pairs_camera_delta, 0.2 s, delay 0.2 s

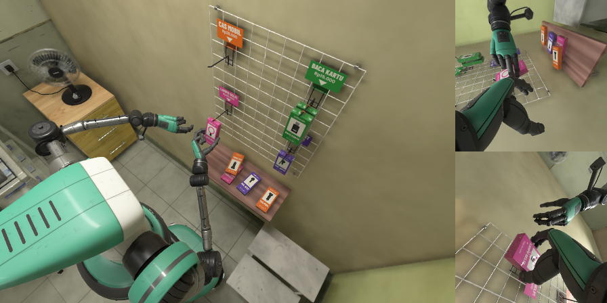R -77 -74 1027, 61 -73 29, -78 -53 33, 59, tips 15 10 125, 24 84 126, 6 83 125, -10 43 56, -22 41 51. L -213 -138 1099, 54 -31 78, -78 -53 33, 76, tips 15 -1 125, 23 -92 126, 6 -92 126, -10 -40 66, -21 -39 59. Base. Camera 1131, 1 -52 -85

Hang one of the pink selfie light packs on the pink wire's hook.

R: position x=+17 y=-14 z=+17 rotation rx=+7.4 ry=+5.2 rz=-3.1 grip=-15 thumb thumb_x=+0 thumb_y=+12 thumb_z=+0 index index_x=+0 index_y=-5 index_z=+0 middle middle_x=+0 middle_y=-6 middle_z=-1 ring ring_x=+0 ring_y=+0 ring_z=+0 little little_x=+1 little_y=-1 little_z=+1 | L: position x=+0 y=+0 z=+0 grip=+1 thumb thumb_x=+0 thumb_y=+0 thumb_z=+0 index index_x=+0 index_y=+0 index_z=+0 middle middle_x=+0 middle_y=-1 middle_z=+0 ring ring_x=+0 ring_y=+0 ring_z=-1 little little_x=+0 little_y=+0 little_z=+0
